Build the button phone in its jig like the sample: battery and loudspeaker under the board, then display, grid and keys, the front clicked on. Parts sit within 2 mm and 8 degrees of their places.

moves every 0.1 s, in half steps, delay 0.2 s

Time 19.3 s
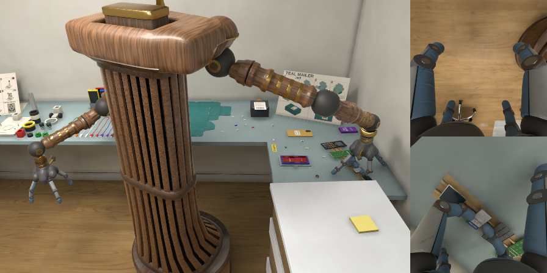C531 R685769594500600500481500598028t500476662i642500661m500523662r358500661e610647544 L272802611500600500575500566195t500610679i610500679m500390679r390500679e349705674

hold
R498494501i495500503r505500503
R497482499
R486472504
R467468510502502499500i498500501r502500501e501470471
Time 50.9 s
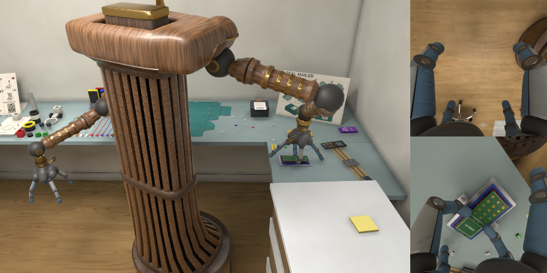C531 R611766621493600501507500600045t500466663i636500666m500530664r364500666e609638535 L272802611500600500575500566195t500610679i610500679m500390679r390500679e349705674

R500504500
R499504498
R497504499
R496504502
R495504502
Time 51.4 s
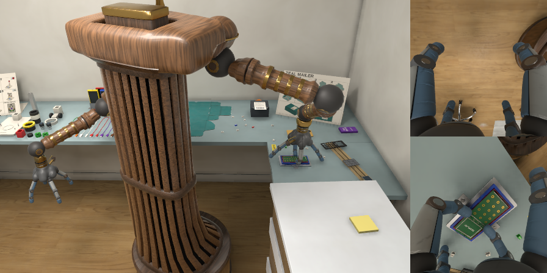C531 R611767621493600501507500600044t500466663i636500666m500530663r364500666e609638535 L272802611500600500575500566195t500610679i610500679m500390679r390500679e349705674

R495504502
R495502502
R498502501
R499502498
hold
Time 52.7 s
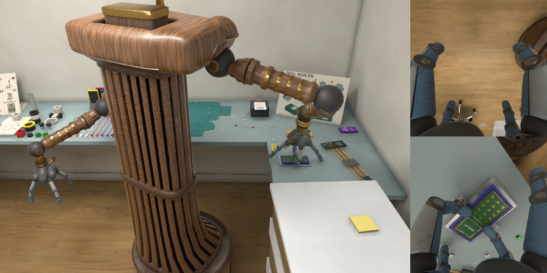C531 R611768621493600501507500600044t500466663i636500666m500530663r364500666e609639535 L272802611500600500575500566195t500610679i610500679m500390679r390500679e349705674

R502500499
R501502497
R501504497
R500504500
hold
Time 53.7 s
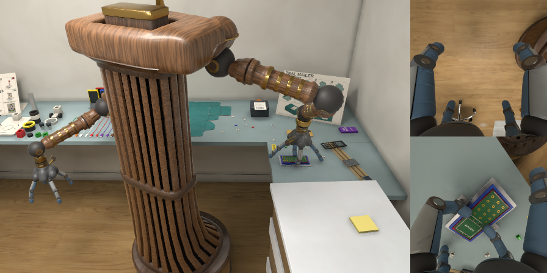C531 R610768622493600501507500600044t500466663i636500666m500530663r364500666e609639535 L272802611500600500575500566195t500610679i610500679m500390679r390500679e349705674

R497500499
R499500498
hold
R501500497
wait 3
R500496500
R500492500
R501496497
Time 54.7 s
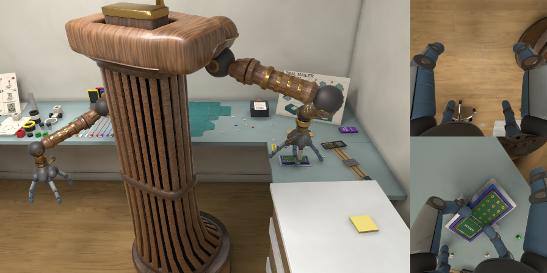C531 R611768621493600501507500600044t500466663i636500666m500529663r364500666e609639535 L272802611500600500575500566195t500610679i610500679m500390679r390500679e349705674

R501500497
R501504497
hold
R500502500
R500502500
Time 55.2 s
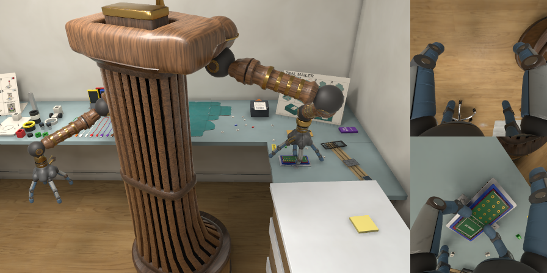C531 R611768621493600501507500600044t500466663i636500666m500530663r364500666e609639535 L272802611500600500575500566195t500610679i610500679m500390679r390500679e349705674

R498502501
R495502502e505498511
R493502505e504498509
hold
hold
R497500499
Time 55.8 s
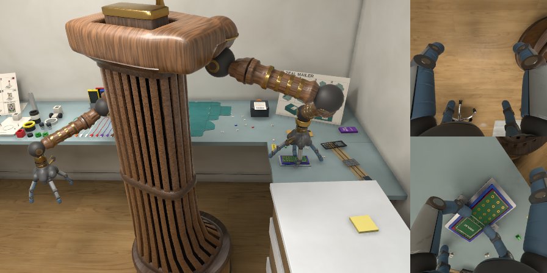C531 R610768622493600501507500600044t500466663i636500666m500529663r364500666e609639536 L272802611500600500575500566195t500610679i610500679m500390679r390500679e349705674

R499500498
R501502497
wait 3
Rt500501500m500499500
R499500498t500500501m500499500
Rt500499501m500501500
Rt500498503m500502500
R499496498m500503500
R499492498t500495506m500504501
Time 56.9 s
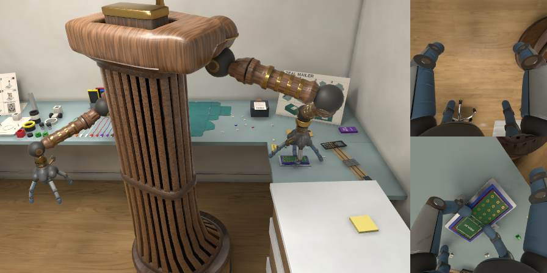C531 R611768622493600501507500600044t500466664i636500666m500530662r364500666e609639536 L272802611500600500575500566195t500610679i610500679m500390679r390500679e349705674

Rt500493507m500504502
Rt500496503i502500499m500504504r498500499
Rt500493504
Rt500497499
Rt500498498
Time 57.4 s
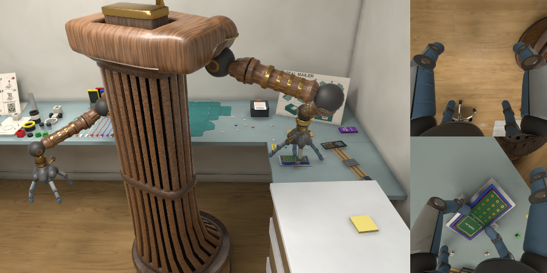C531 R611767621493600500507500600053t500463668i637500665m500535665r363500665e609638535 L272802611500600500575500566195t500610679i610500679m500390679r390500679e349705674

Rt500499496
Rt500500497
Rt500500501i501500499m500501501r499500499
R500496500t500502502i502500498r497500497
R500486500r498500498
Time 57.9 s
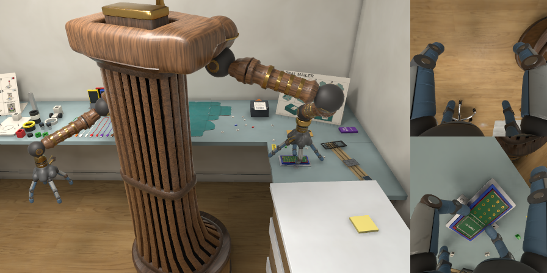C531 R611767621493600501507500600055t500461664i638500664m500536667r362500665e609638535 L272802611500600500575500566195t500610679i610500679m500390679r390500679e349705674

R504478498t500501501i502500498r498500498
R519478488500498500500i504500497
R541482473500496500500t500500501i505500496r496500497
R569488459499494498500i505500496r495500496
R590496447499492498500r494500495e497476484
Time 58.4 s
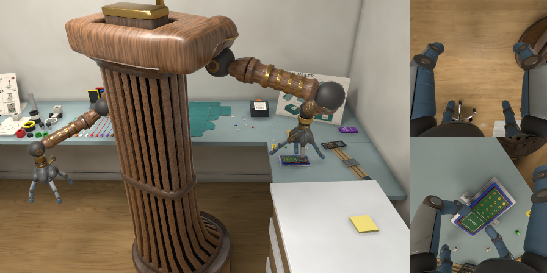C531 R612763620493600501506500600055t500463667i640500662m500537667r365500667e609635534 L272802611500600500575500566195t500610679i610500679m500390679r390500679e349705674

R604500439501490497500i502500498r495500496e495482483
R610500437501488497500r495500496e496486486
R608498438500484496500
R606498438499482494500r495500496
R607498436499482494500r495500496e496504495
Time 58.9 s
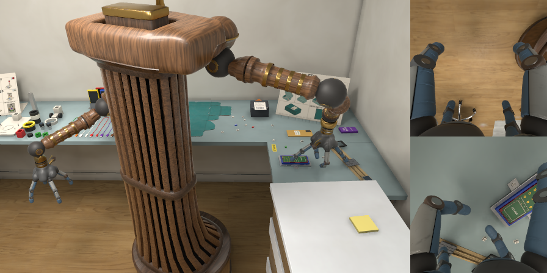C531 R640762604495600500496499600055t500463668i645500658m500537667r359500663e608630529 L272802611500600500575500566195t500610679i610500679m500390679r390500679e349705674

R607500436500482496500e500508504
R608498438500484496500e502516510
R604498439500488496500e505522515
R597498442500490496500e507524521
R588498451500492496500e507526525
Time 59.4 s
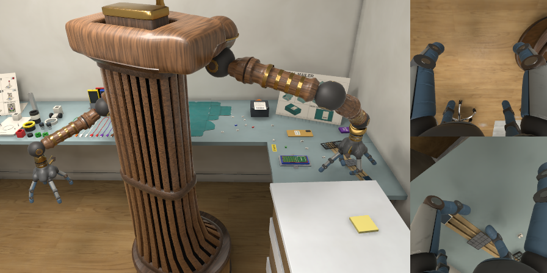C531 R667762589497600500481499598055t500463668i646500658m500537667r355500658e607633530 L272802611500600500575500566195t500610679i610500679m500390679r390500679e349705674

R561500465498496496500e506520524
R535502480498498496500
R514506492498498496500
R503510497
R498508501
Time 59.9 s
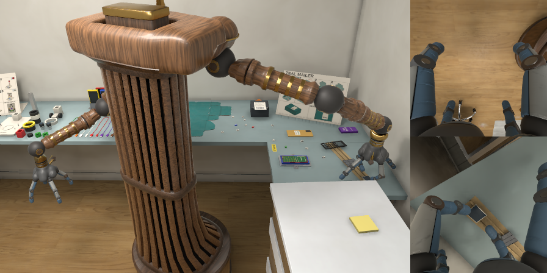C531 R688763577499600501474499597055t500463668i646500658m500537667r354500658e609639536 L272801611500600500575500566195t500610679i610500679m500390679r390500679e349705674

R496506502
hold
hold
hold
hold
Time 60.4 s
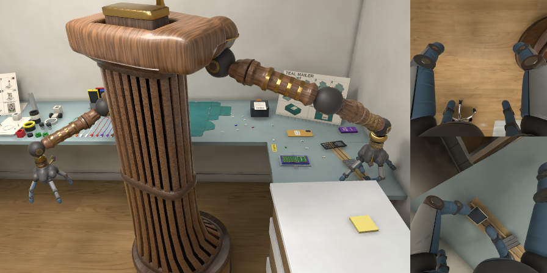C531 R688765576500600500474500597055t500463668i646500658m500537667r354500658e609641536 L272802611500600500575500566195t500610679i610500679m500390679r390500679e349705674

hold
R502504499500492500500t500505495m500495495
R504510498500484500500t500502498i498500502m500498499r502500502
R502514499t500501498i501500500m500499498r500500499
R500512500t500501500m501500500r500500499
R498510501t500500501i497500503m500499499r502500501
R498506501t500503498i499500500m500498498r497500497
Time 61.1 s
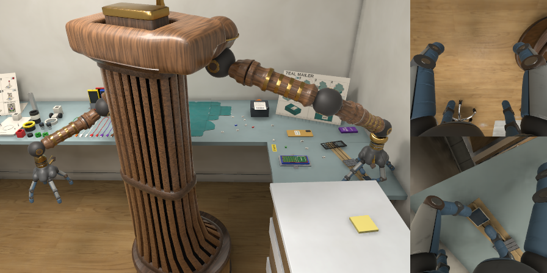C531 R689767576500600500467500595050t500465665i645500658m500534665r355500658e609643538 L272802611500600500575500566195t500610679i610500679m500390679r390500679e349705674

Rt500500499i499500500m500498499r497500497
Ri499500500m500499499r497500497
Rm500499499r498500499
Rt500501499i507500494r494500494
Ri507500494m500496498r494500494
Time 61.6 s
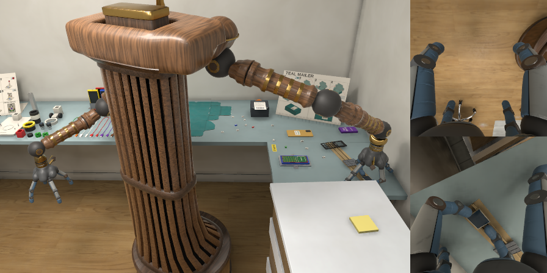C531 R689769576500600500468500595047t500466664i639500663m500533664r360500663e609645539 L272802611500600500575500566195t500610679i610500679m500390679r390500679e349705674

Ri508500493m500497500r495500495
R497498499t500504499m500495500
Rm500496501
Rt500503500m500495500
Rt500503500m500495500
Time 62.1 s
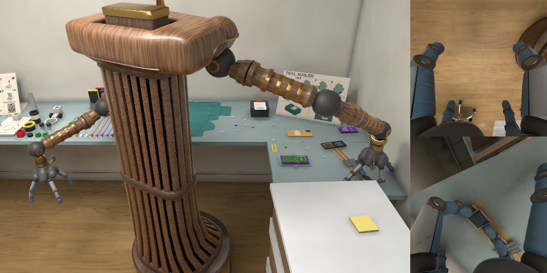C531 R689769576500600500468500595042t500468663i645500658m500529663r355500658e609644539 L272802611500600500575500566195t500610679i610500679m500390679r390500679e349705674

Rt500501500m500498499
Rt500503498i495500504m500497497r503500503
Ri493500506r504500504
Rt500504498i492500506m500496497r506500505
Ri492500506m500495498r508500506
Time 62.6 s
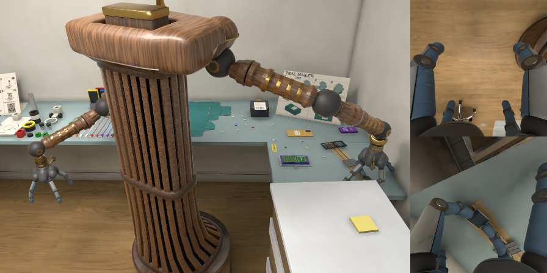C531 R689769576500600500468500595037t500470663i644500659m500527663r355500658e609644538 L272802611500600500575500566195t500610679i610500679m500390679r390500679e349705674

Ri493500505r508500506
hold
R498496501i496500503r505500504
R498484501i498500501r503500502
R493472503m500496498r501500501
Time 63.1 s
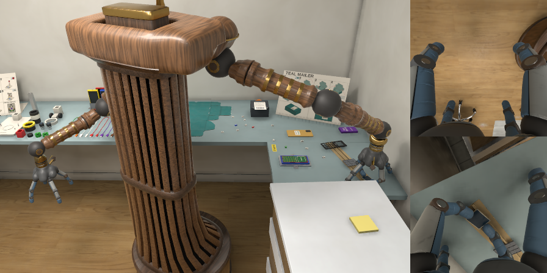C531 R689769576500600500468500595037t500471663i634500667m500527664r365500666e609645538 L272802611500600500575500566195t500610679i610500679m500390679r390500679e349705674

R473468514500502500500i501500499e499464477
R449472529500504500500t500503499i502500499r498500499e499458472
R422480547500508500500i503500499e495460467
R399492564500514500500i502500499r499500499e494466472
R387498571500518500500t500502498i501500499r499500499e496474480
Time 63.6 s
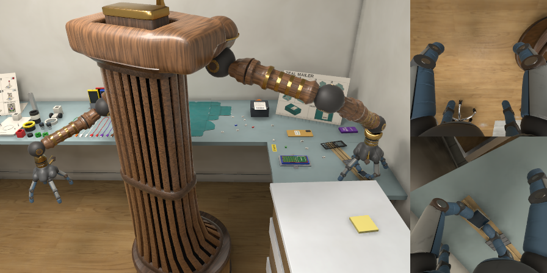C531 R682763581500600500470500595037t500471663i634500667m500527664r366500667e608637534 L272802611500600500575500566195t500610679i610500679m500390679r390500679e349705674

R385498572501520502500i502500498e497480488
R384498570501524502500i501500499e501486497
R387498571501526502500r499500499e504490505
R385500572501524502500e505502511
R387500571501520502500e507508516
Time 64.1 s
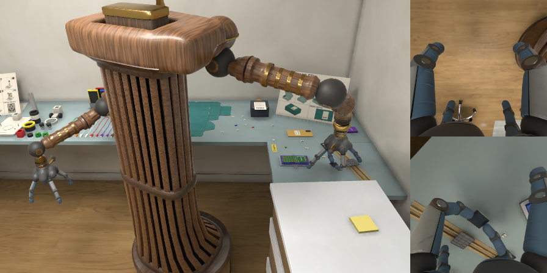C531 R651763600501600500489500599037t500471663i636500665m500527664r365500666e607630529 L272802611500600500575500566195t500610679i610500679m500390679r390500679e349705674

R390500568501516502500e509512520
R398500562502512504500
R424500546501508502500
R454502529501506502500
R479508511
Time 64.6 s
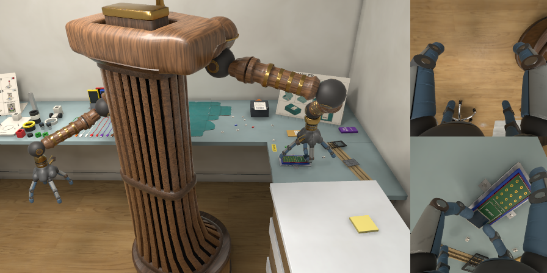C531 R622763618501600500505500600037t500471663i636500665m500527664r364500665e609632533 L272802611500600500575500566195t500610679i610500679m500390679r390500679e349706674

R493514503
R498512501
R500508500
hold
hold
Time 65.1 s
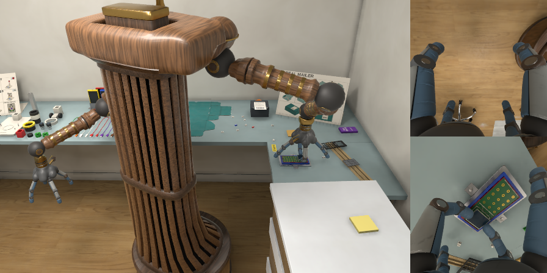C531 R618765621500600500507500600037t500471663i636500665m500527664r364500665e609636535 L272802611500600500575500566195t500610679i610500679m500390679r390500679e349706674

R499498498
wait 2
R501502497500502500500
R503506497
R502506499500502500500
R500504500
R498502501
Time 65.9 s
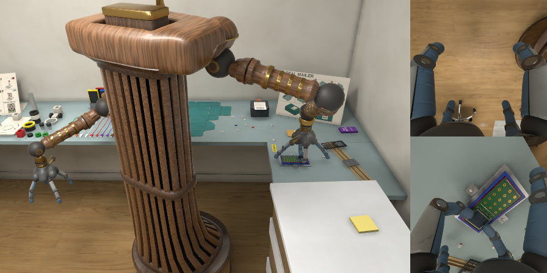C531 R619766621500600500508500600037t500471663i636500665m500527664r364500665e609637535 L272802611500600500575500566195t500610679i610500679m500390679r390500679e349706674

hold
R496500502
R495500502
R495500502
R495500502
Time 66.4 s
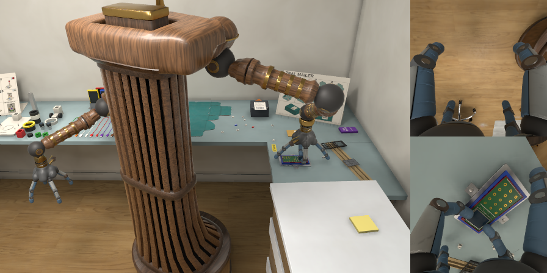C531 R619767621500600500509500600037t500471663i636500665m500527664r364500665e609638536 L272802611500600500575500566195t500610679i610500679m500390679r390500679e349706674

R498500501
hold
R501500497
hold
R501500497
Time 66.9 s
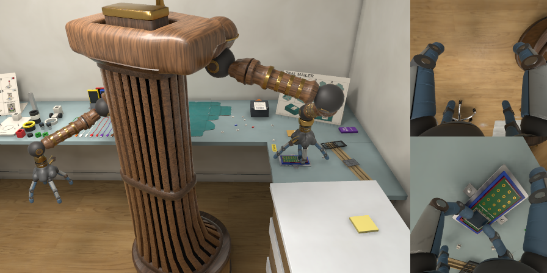C531 R618767621500600500509500600037t500471663i636500665m500527664r364500665e609638536 L272802611500600500575500566195t500610679i610500679m500390679r390500679e349706674

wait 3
Rt500501499m500498499
Rt500499500m500499500
Rm500501500
R500498500t500498500m500502500
R500496500t500497500m500504500
R500492500t500496500i502500499m500506500r498500499
R499484498t500494505i506500496m500509504r494500496e503484503
R504478498t500496503i507500494r493500494
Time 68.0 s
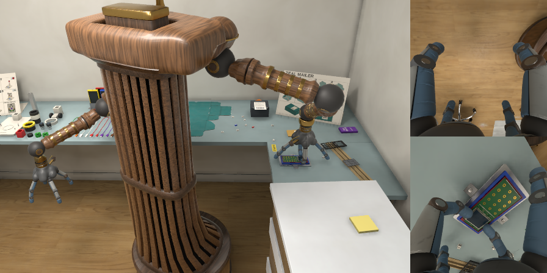C531 R618767621500600500509500600040t500468663i636500665m500528663r364500665e609638536 L272802611500600500575500566195t500610679i610500679m500390679r390500679e349706674

R524478496500498500500i506500495r494500495
R551484491500496500500i504500496r496500496
R582490488500492500500i503500497r497500497
R608496483500488500500i502500498r498500498
R623500481500484500500e509496520
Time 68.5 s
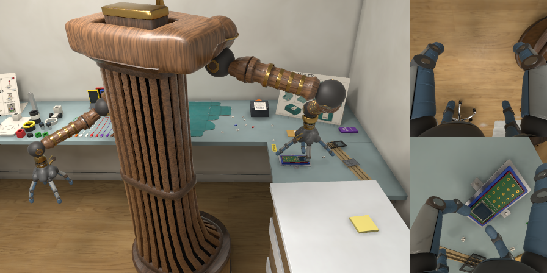C531 R624763620500600500507500600054t500463666i644500659m500537667r356500659e610634535 L272802611500600500575500566195t500610679i610500679m500390679r390500679e349705674

R625500480499480498500t500499501e513498529
R625498480499480498500e513504534
R623498481501482497500
R616496482501486497500
R604498483499488498500
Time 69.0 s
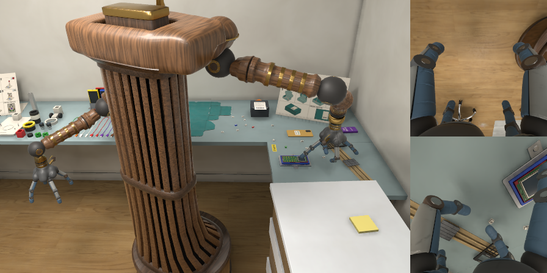C531 R656763615499600500491500600055t500463667i646500657m500537667r354500658e613633542 L272802611500600500575500566195t500610679i610500679m500390679r390500679e349705674

R576500489498492496500e509516540
R543502494498496496500e505508526
R518506496e501506513
R503510497
R497508499
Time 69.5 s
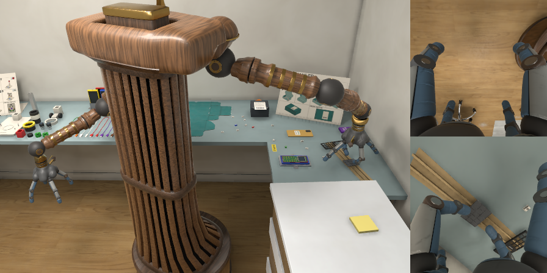C531 R680763612499600500482500598055t500462667i646500657m500537667r354500658e615639552 L272801611500600500575500566195t500610679i610500679m500390679r390500679e349705674

R497504499
R497502499
hold
hold
hold
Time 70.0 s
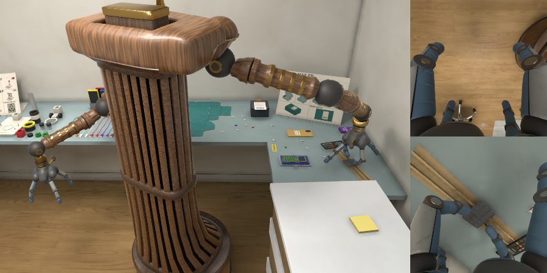C531 R682765612500600500481500598055t500462667i646500657m500537667r354500658e615641553 L272802611500600500575500566195t500610679i610500679m500390679r390500679e349705674

hold
R498504501
R498510501502498499500
R498514501
R499512498500500500500
R497510499
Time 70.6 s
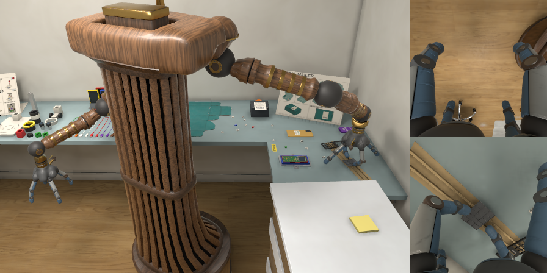C531 R681766612500600500481500598055t500462667i646500657m500537667r354500658e614642553 L272802611500600500575500566195t500610679i610500679m500390679r390500679e349705674

R497506499
hold
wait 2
Rt500506496m500495496
hold
Rm500495496
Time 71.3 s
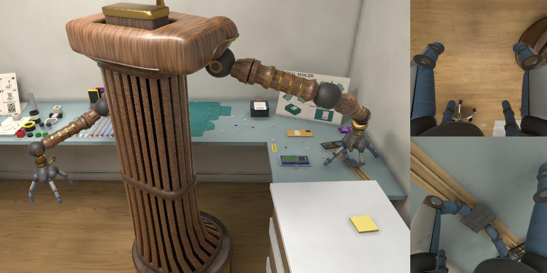C531 R682769612500600500481500598055t500462667i646500657m500537667r354500658e614644554 L272802611500600500575500566195t500610679i610500679m500390679r390500679e349705674

Rm500496498
Rt500499501m500501500
Rt500499502i496500503m500499499r503500503
Ri493500506r505500504
Rt500500499i493500506m500497497r507500506
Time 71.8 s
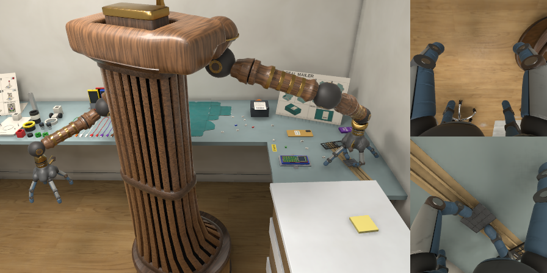C531 R682769612500600500481500598047t500467664i646500657m500533664r354500658e614644554 L272802611500600500575500566195t500610679i610500679m500390679r390500679e349705674

Rt500502497i494500505m500496498r508500506
Ri493500505r506500505
Ri493500505m500497499r507500505
R497492499
R497480499
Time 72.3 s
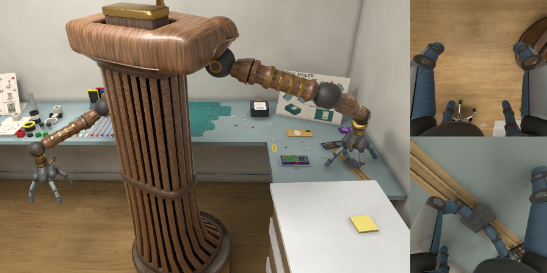C531 R682769612500600500481500598047t500466664i637500664m500533663r363500664e614644554 L272802611500600500575500566195t500610679i610500679m500390679r390500679e349705674

R483470501
R459468505500502500500e500464470
R429474507500506500500e498460460
R399486514500508500500e493466455
R379496513501510502500e492472458
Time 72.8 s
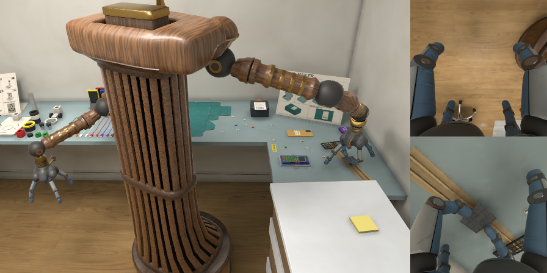C531 R678764612500600500481500598047t500466664i632500668m500533663r367500668e614639550 L272801611500600500575500566195t500610679i610500679m500390679r390500679e349705674

R372498517501512502500
R370498517501514502500
R367500516501516502500
R369498516501516502500e492498482
R369500516499516503500
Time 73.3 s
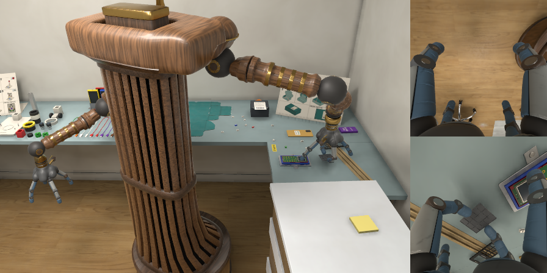C531 R646763617501600500492500600047t500466664i632500668m500533663r367500668e612632539 L272802611500600500575500566195t500610679i610500679m500390679r390500679e349705674

R374500516499512503500
R380500515501510502500
R404500511501508502500e495520498
R436500508
R465504504
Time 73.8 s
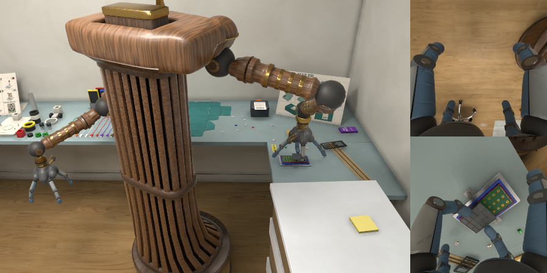C531 R611763621501600500505500600047t500466664i632500668m500533663r367500668e609635534 L272802611500600500575500566195t500610679i610500679m500390679r390500679e349705674

R487512501
R497514499
R500510500
R500504500
hold
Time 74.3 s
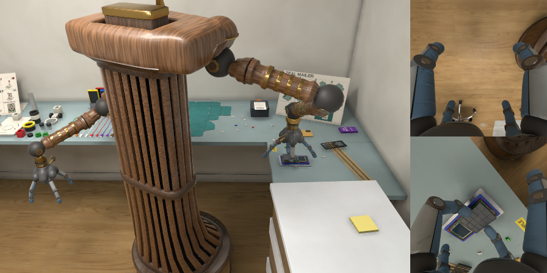C531 R602765622500600500507500600047t500466664i632500668m500533663r367500668e609638535 L272802611500600500575500566195t500610679i610500679m500390679r390500679e349705674

hold
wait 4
R501504497
R500508496
R500508496
R499506498
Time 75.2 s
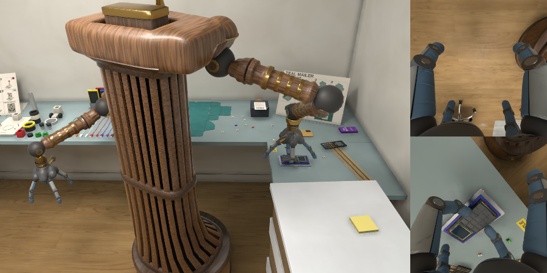C531 R602766622500600500507500600047t500466664i632500668m500533663r367500668e609639535 L272802611500600500575500566195t500610679i610500679m500390679r390500679e349705674

hold
hold
R496500502
R495500502t500502499i499500501m500496497r501500501
R495500504
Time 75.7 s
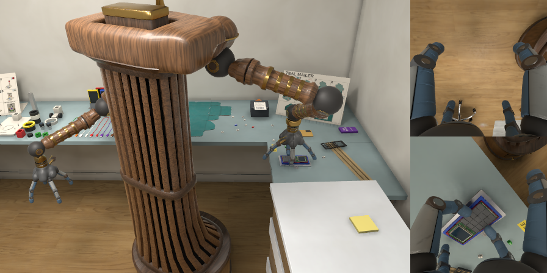C531 R602767622500600500507500600047t500466664i632500668m500533663r367500668e608640535 L272802611500600500575500566195t500610679i610500679m500390679r390500679e349705674

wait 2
R499500498
R501500497
hold
R501500497
hold
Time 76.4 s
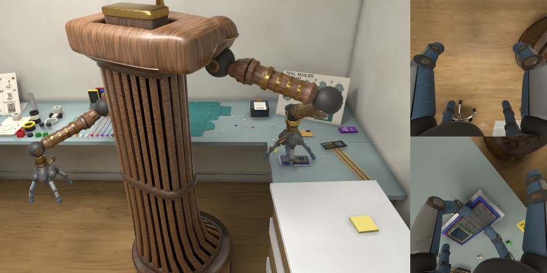C531 R602767622500600500507500600047t500466664i631500669m500533662r368500669e608640535 L272802611500600500575500566195t500610679i610500679m500390679r390500679e349705674

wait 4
R502500499
R502502499
hold
hold
Rt500501500m501497499
R499500498500498500500m500499500
Rt500499501m500500501
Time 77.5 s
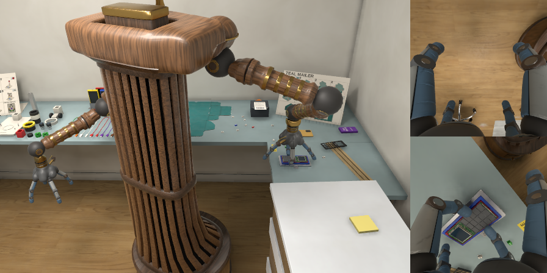C531 R602767622500600500507500600047t500466663i631500669m500533662r368500669e608640535 L272802611500600500575500566195t500610679i610500679m500390679r390500679e349705674

R500498500500500500500m500501502
R498496501t500497503m500502503
R498494501t500497504m500503503
R499494498t500499502m500503503
Ri501500499r499500499
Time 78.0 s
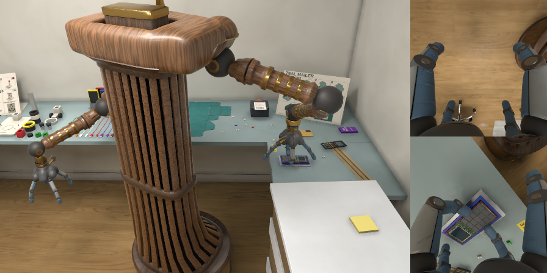C531 R602767622500600500506500600050t500465665i631500669m500534665r368500669e609640535 L272802611500600500575500566195t500610679i610500679m500390679r390500679e349705674

Ri507500495r493500495
Ri511500492r489500492
Ri511500491r489500492
Rt500499501i508500493r492500494
Ri505500496r496500496
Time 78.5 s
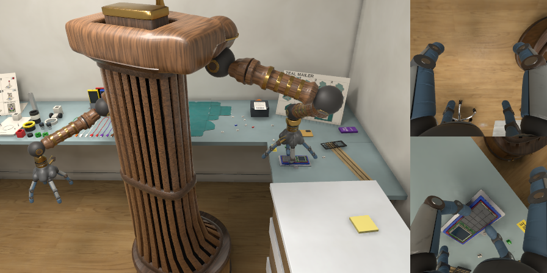C531 R602766622500600500506500600053t500464666i637500665m500536667r363500665e608640535 L272802611500600500575500566195t500610679i610500679m500390679r390500679e349705674

Rt500499501r498500498
R500498500t500501498i502500499m500498496
R500488500t500509496m500492496
R500478504t500512496m500489496
R500480524500502500500m500489499
